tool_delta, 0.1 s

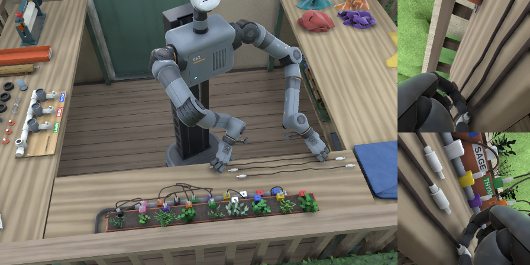R 35 1407 861, -57 81 -12, -10 -21 -97, 0, tips 17 35 106, 25 58 108, 6 44 71, -13 40 63. L 558 1408 915, 58 82 1, -30 21 93, 0, tips 16 -35 106, 25 -58 109, 6 -44 71, -13 -40 63. Base. Camera 1412, -2 80 61, 100 3 0

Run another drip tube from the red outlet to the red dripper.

R498501498t501502499i500496498m500500497r500500497 L498499498t502496499i500505498m500500497r500500497 B500500500
